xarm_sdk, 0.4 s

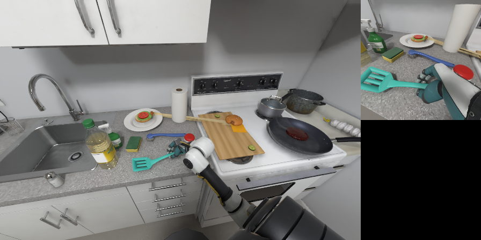R 452 -242 31, 21 52 -83, 93 -36 1, 8, tips 15 36 123, 25 60 126, 6 59 124, -10 43 56, -22 42 51. Base. Head -33 37. Camera 71 -52 590, 66 -43 -61, -54 -84 1
arm.set_servo_cartesian([451.6, -241.6, 30.9, 179.1, -33.9, 69.5])
arm.set_gripper_position(75)
arm.move_thumb(14.8, 36.4, 123.1)
arm.move_index(25.2, 60.3, 125.5)
arm.move_middle(6.4, 59.4, 123.9)
arm.move_ring(-9.8, 42.8, 56.4)
arm.move_little(-22.0, 42.0, 51.2)
base.move(0.0, 0.0, 0.0)
head.move(-33.0, 37.0)

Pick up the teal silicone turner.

arm.set_servo_cartesian([460.3, -266.7, 63.2, 179.6, -29.1, 58.3])
arm.set_gripper_position(0)
arm.move_thumb(18.9, 62.2, 111.6)
arm.move_index(21.3, 43.9, 119.4)
arm.move_middle(5.3, 48.8, 118.4)
arm.move_ring(-9.9, 42.9, 56.2)
arm.move_little(-21.7, 41.5, 51.9)
